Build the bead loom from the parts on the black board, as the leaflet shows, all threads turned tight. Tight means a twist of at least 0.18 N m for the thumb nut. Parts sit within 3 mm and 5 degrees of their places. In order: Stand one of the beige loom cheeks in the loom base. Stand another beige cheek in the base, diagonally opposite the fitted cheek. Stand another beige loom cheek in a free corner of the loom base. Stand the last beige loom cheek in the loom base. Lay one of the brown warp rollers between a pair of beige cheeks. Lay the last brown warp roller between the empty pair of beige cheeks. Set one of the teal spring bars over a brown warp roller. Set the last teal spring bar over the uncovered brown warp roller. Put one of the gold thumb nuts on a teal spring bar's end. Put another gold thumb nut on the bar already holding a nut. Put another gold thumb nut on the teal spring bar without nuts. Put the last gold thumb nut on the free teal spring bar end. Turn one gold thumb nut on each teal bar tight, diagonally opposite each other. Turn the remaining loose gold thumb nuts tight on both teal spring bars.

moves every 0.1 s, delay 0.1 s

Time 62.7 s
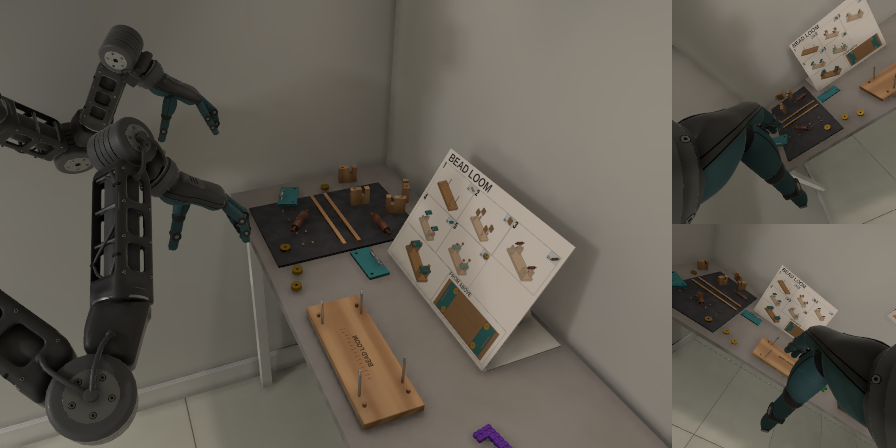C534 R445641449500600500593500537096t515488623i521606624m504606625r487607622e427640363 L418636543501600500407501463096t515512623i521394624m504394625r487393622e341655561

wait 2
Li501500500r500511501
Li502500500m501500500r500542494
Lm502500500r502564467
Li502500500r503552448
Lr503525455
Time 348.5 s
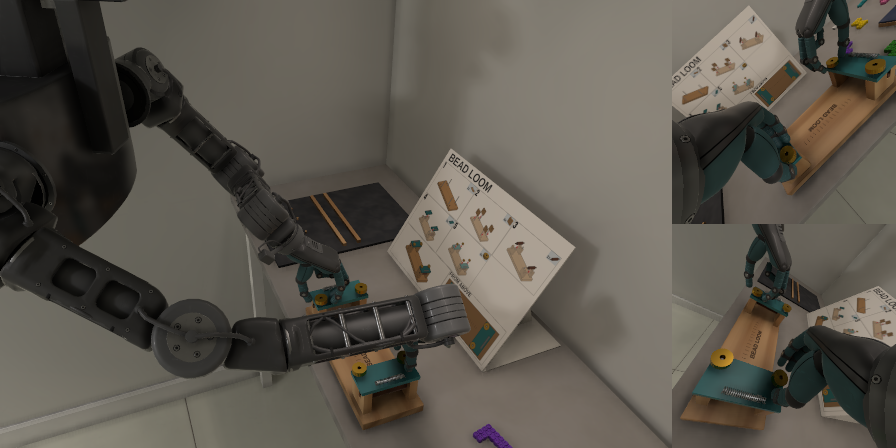C534 R532692429500600500488500599036t514521624i524572625m507572625r490540566e453636383 L493691468500600500401500488035t515478624i524428625m506428625r490459566e441665550

hold
Rt501504500i500495500m500495500 Lt500496500i500504500m500504500
L501500500500499500500
Ri500495500m500495500 Li500504500m500504500
Rt500503501i500495500m500495500 Lt500497500i500504500m500504500
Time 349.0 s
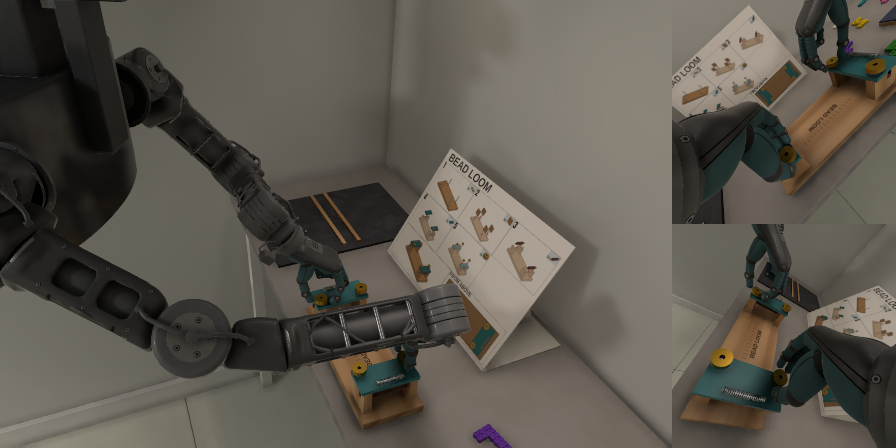C534 R532692429500600500488500599028t515524624i524568625m507568625r490540566e453636383 L494691468500600500401500488029t515475624i524431625m506432625r490459566e442665550

Ri500495500m500495500 Lt500497500i500504500m500504500
Rt500503500i500495500m500495500 Lt500497500i500504500m500504500
Rt500505500i500495500m500495500 Lt500502500i500505500m500504500
R500500500500501500500t500501500i499500500m500495500 L500500500500502500500t500502500i500505500m500504500
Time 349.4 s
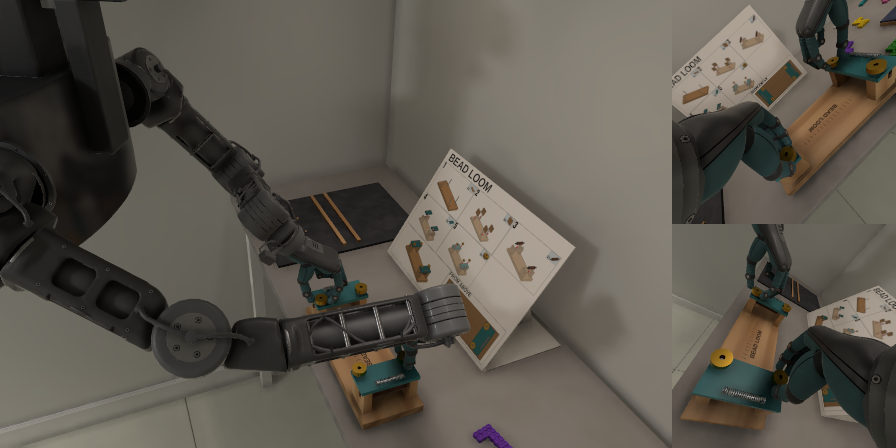C534 R532692429500600500488500599021t515527625i524564626m507562625r490540566e453636383 L494691468500600500401500488023t515474624i524436625m506436625r490459566e442665550

R500500500500510500500t500504499i499498499m500499499 L500500500500510500500i500505500m500504500
R499501499500521500500t501510497i499495498m499497498r500500498 L499500500500521501500t500497500i500501500m500501500
R499501499500534500500t501512497i499494498r500500497 L499501500500534501500t501491499i499503499m500502499r500500499
R499500500500543500500m500496498 L499501499499544501500t501486497i499505498m500504498r500500497e505475540
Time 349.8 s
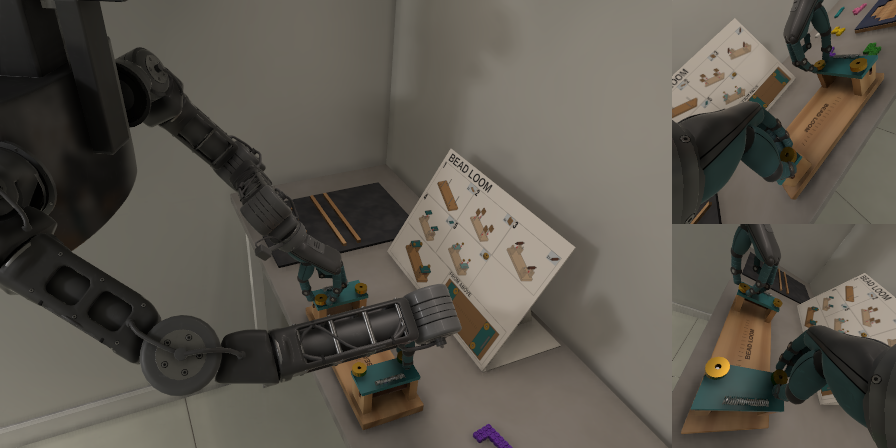C534 R532692429500600500516500599019t514528624i524563625m506561625r490540564e448641376 L494691468500600501401500516021t515474624i524438626m506438625r490459565e442662557

R498500501500548500500t502511497i499493498m500495498r500500497 L499501500499548501500
R498500501501548500500t503513497i499492498m500494498r500500497e474520482 L499500500499548501500t500487496i499507497m500506497r500500497
R498500501501548499500e478522494 L499500500499547501500t500488497r500500497
R499500501500548499500t505513496m500494497r500500497 L499500500499547501500
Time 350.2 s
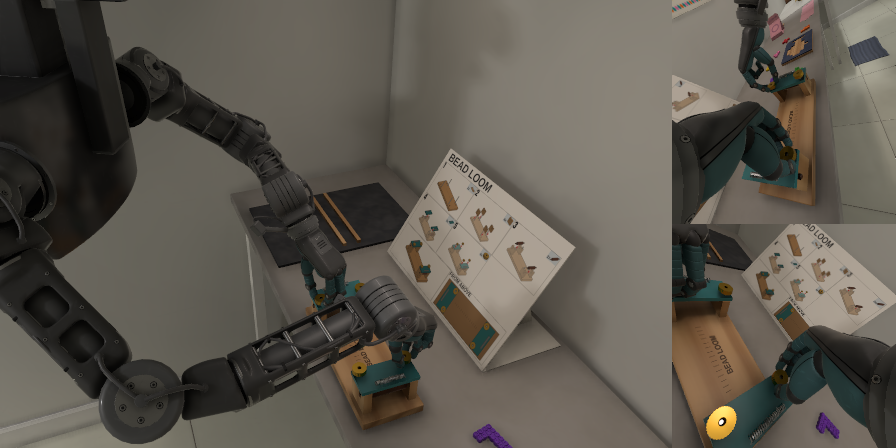C534 R531692429500600500575500566018t513529624i524562625m506561625r490540561e437649368 L494691468500600501434499575019t515472624i524438625m506439625r490459562e446650571

R499500502500548500500 L500500500499547501500r500499497
R499500502501547500500 L500500500499548501500
R499500502501548500500t505513497r500501498 L500500500499549500500
R499500502500550500500 L500500500500549500500i499506498m500505498r500499497
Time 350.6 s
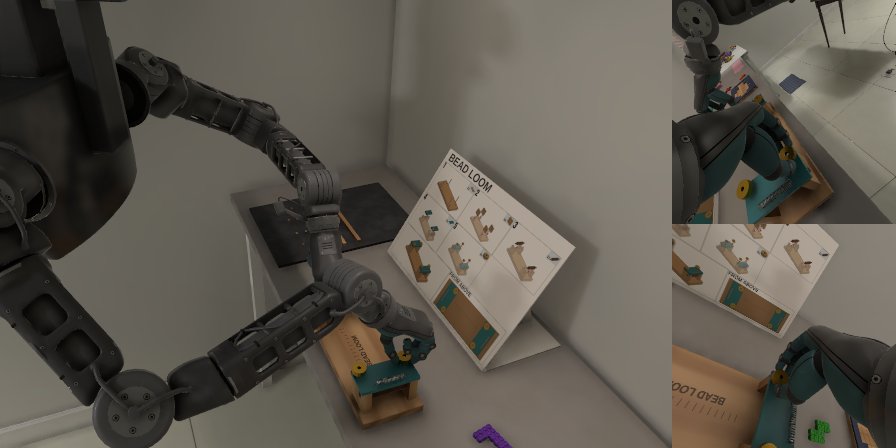C534 R531692429500600500599500513018t513529624i524563625m506561625r490540559e434654371 L494691468500600500487500599019t516472624i524438625m506439624r490458559e451644572

R499500502500550500500e511506536 L500500500500550501500
R500500502500550500500r500501499 L500500500500550501500
R500499502499543500500 L500499500500544501500
R500499502499533501500e514495531 L500499500500534501500
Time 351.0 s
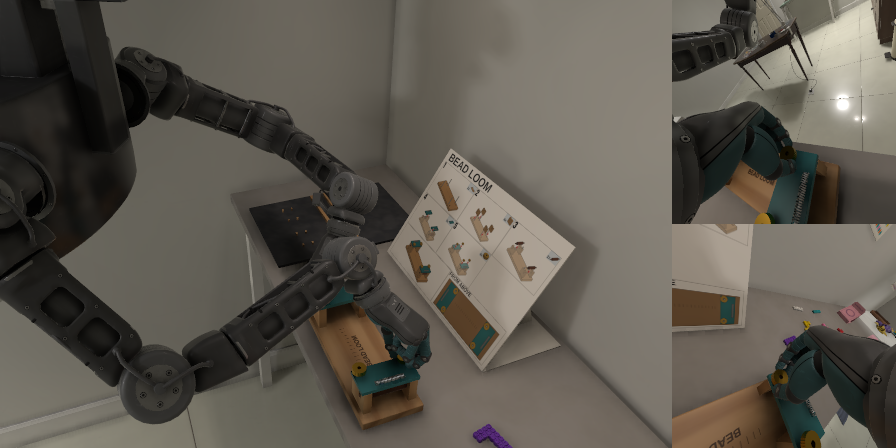C534 R531692429501600501584500446018t514529624i524563625m506561625r490542557e437658385 L493691468500600500554500584019t516472624i524438625m507439624r490458556e460642562

R500499502499520501500r500501499 L500499500500520500500t498489497r500499499
L500499500500508500500
R500500502500502500500 Li498507498
Lt499492498i499506499m499504499
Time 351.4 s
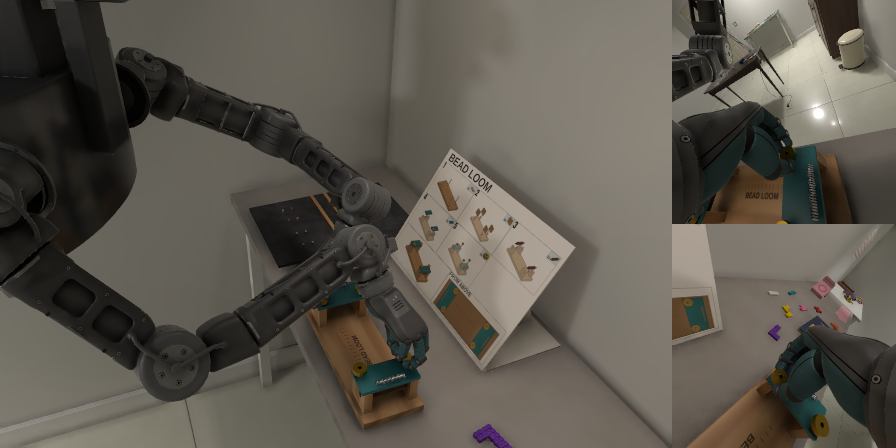C534 R531692429500600500568499427018t515529624i524563626m506561625r490543556e440657393 L493691468500600499573501568019t515472624i524438625m507438625r490457555e464641555

Lt499493498i499505499
hold
Rt503509498i499494498m500496499 Lt499495499i499503499m500502499
Rt501502500i500499500m500499500 Lt500499500i500501500m501500500
Rt500498500i500502500m500502500 Lt500501500i500498500m500498500
Rt500496500i500504500m500504500 Lt500503500i500496500m500496500
Rt500494500i500508500m500508500r500500501 Lt500506500i500491500m500492500r500501501
Rt501494500i499508500m500510500r500499505 Lt500507500i500491500m500492500r500501505
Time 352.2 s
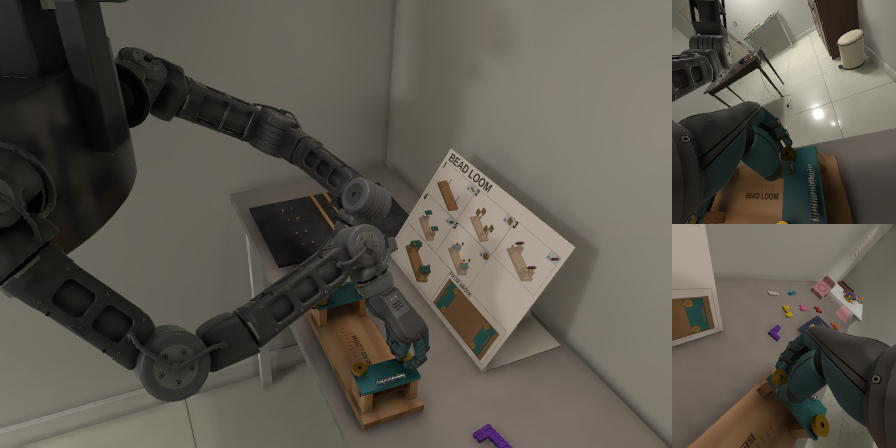C534 R531692429501600500568499427022t514527624i525565626m506564625r490543556e440657394 L493690467500600500573500569023t515474624i524436626m506436625r490457555e464641555

R500500500i499505500r500497506 Lt500503500i500494500r500502507
Rm500503500r500497507 Lm500497500r500502508
Rr500499505 Lr500502506
Rr500500504
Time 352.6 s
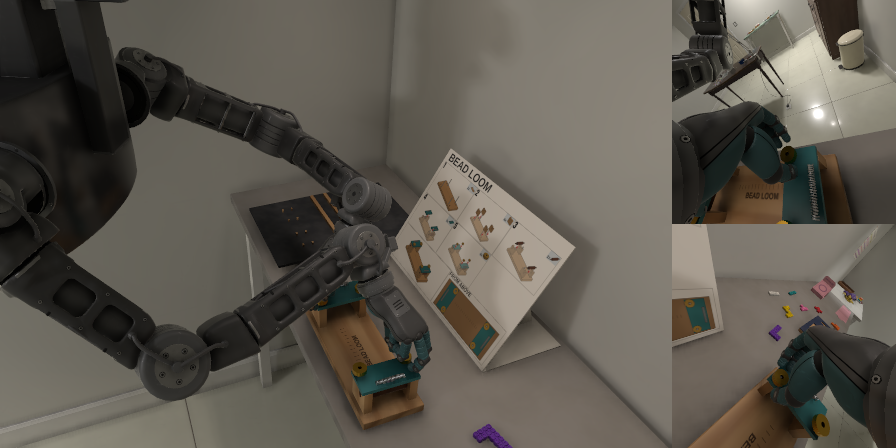C534 R531692429501600500568500427036t515521624i524572626m506573625r490540563e440657394 L493690468500600500573500569036t515479624i524428626m506428625r490459563e464641555

R500500500500499500500 L500500500500499500500
R500500500500493500500 L500500500500493500500
R500500500500483501500 L500500500500483500500r500500501
R500501499499468501500 L500501501501468500500
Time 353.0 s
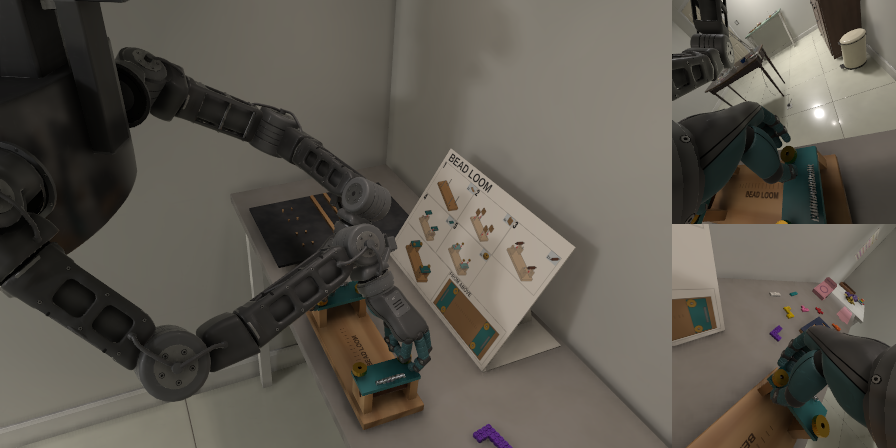C534 R531692429501600500573500432036t515521624i524572626m506572625r490540566e439657391 L493690467500600500568500573036t515479624i524428626m506428625r490460565e462642557

R500501499499456500500 L500501501501456499500
R499501500500451500500e488495456 L499501501500451499500
R500500500501450500500 L500500500500450499500
R501499500501450500500 L500500500500450500500e478507520
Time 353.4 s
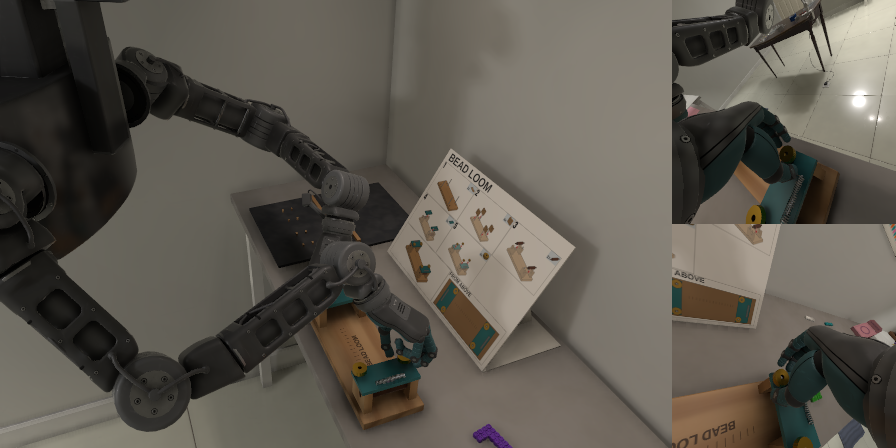C534 R531693429500600499599500487036t515521624i524572626m506572625r490540566e435656375 L493691468500600501513499599036t515479624i524428626m506428625r490460566e454643570

R501499500500451500500 L500500499499451500500e476517510
R501499499500451500500 L499500500500452500500
R501499499501452500500 L500500500500452499500
R502499499501453500500 L502499500500452499500
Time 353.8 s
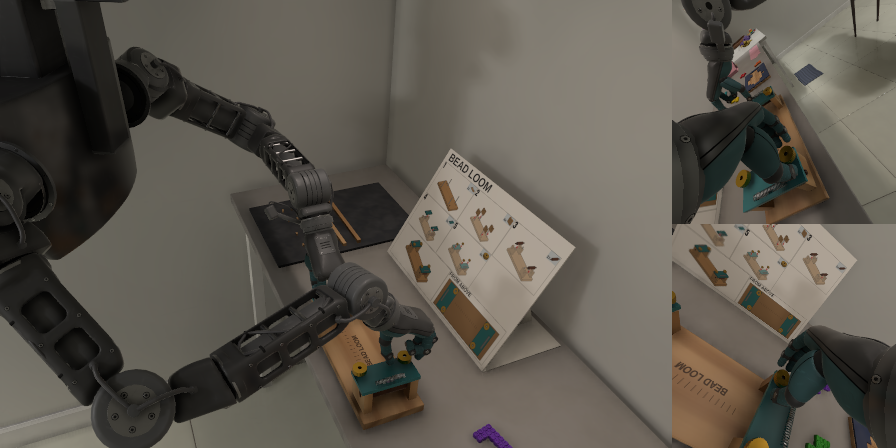C534 R531693429500600499584501554036t515521624i524572626m506572625r490540566e437649367 L493691468499600500446499584036t515479624i524428626m506428625r490460566e445650571

R502499500500453500500 L501500500500452499500
R501499500500452500500 L500500500501452500500
R501499500500451500500 L501500500501451500500
R501499500500457500500 L501500500501457499500
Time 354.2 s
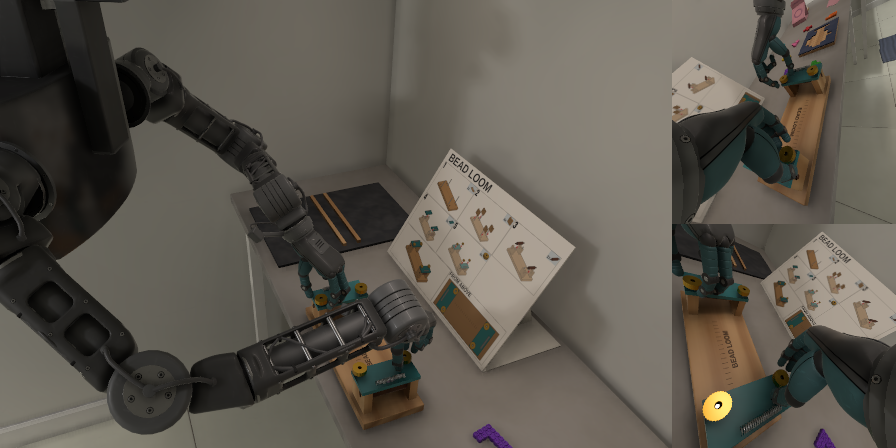C534 R531692429500600499539501592036t515521624i524572626m506572625r490540566e443644371 L493691468499600499408500539036t515479624i524428626m506428625r490460566e442658564

R501499501500467500500 L500500501501467499500
R500500501500480500500 L499501501502480500500
R500500501500490500500 L499501500501490501500
R500500500499496500500 L500501500501496500500
